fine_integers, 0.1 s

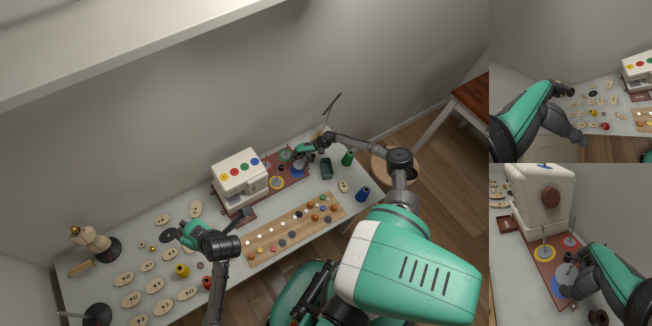R 495 -422 95, -10 41 -91, 97 23 0, 31, tips 15 14 125, 15 75 125, 6 45 63, -10 42 56, -22 42 51. L 462 206 617, 0 0 -100, -100 0 0, 96, tips 15 12 123, 21 -106 124, 4 -106 125, -13 -107 122, -28 -104 102. Base. Camera 195 312 1507, 32 -36 -88, -79 -62 -4
49475,-42242,9526,-17177,-21771,-3768,3059,1464,1444,12459,1493,7521,12537,645,4485,6283,-999,4208,5595,-2181,4150,5135,46241,20577,61745,22214,-22211,8,9600,1505,1201,12308,2108,-10567,12423,399,-10620,12530,-1253,-10690,12154,-2813,-10438,10222,0,0,0

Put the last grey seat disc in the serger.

49494,-42252,5685,-17202,-21785,-3762,1560,1501,2359,12360,1601,6511,12388,645,4487,6274,-1008,4225,5555,-2140,4153,5144,46268,20558,61746,22214,-22211,2,9600,1505,1201,12308,2108,-10567,12423,399,-10620,12530,-1253,-10690,12154,-2813,-10438,10222,-11,-18,1
